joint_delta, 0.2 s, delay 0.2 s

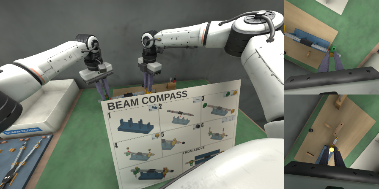R joints 114 35 -121 76 -67 80 111, 552 -258 103, 0 0 -100, -98 -21 0, 18. L joints 95 -8 -87 35 -89 95 -112, 583 -18 104, 0 0 -100, -41 91 0, 18. Torso joints 393. Base. Head -25 42. Camera 146 -35 463, 68 -31 -67, -42 -91 0

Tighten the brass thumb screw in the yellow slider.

R530482443497541472976482 L500500501500500501007482 B500500500
